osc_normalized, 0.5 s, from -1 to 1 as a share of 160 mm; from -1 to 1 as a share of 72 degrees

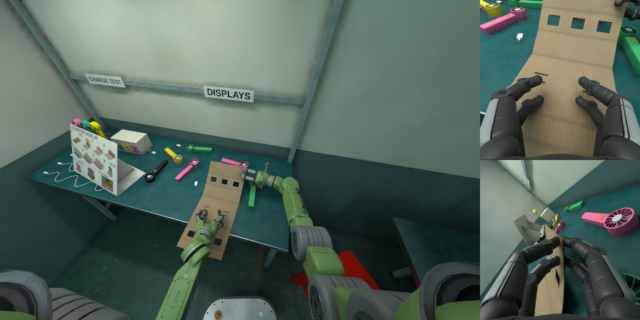R 690 -28 102, 52 84 -16, 52 -46 -72, 0, tips 18 -5 145, 18 6 146, -18 6 146, -18 -6 146. L 480 130 30, 83 -5 -56, -6 -100 0, 56, tips 18 36 147, 18 -36 147, -18 -35 146, -18 35 146. Base. Camera 111 -2 768, 71 -1 -70, -2 -100 0

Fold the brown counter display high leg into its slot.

[-0.333, 0.092, 0.253, -0.114, -0.478, 0.052, 1.00, 0.000, 0.000, 0.000, 0.000, 0.000, 0.000, 0.000, 0.000, 0.000, 0.000, 0.000, 0.000, 0.000, 0.000, 0.000, 0.000, 0.000, 0.000, 0.11, 0.000, 0.000, 0.000, 0.000, 0.000, 0.000, 0.000, 0.000, 0.000, 0.000, 0.006, 0.003, 0.000, 0.000, 0.000]
